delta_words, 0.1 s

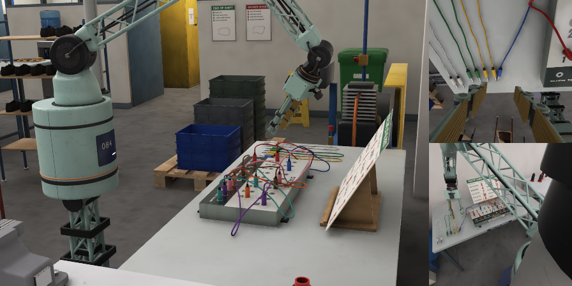R 235 487 2008, -41 85 34, -60 3 -80, 66. Base. Camera 633, -1 26 96, 100 4 0

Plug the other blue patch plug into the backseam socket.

R right 2 down 39 away 7 tipaway 5 cw 2 tipleft 7 B500500500
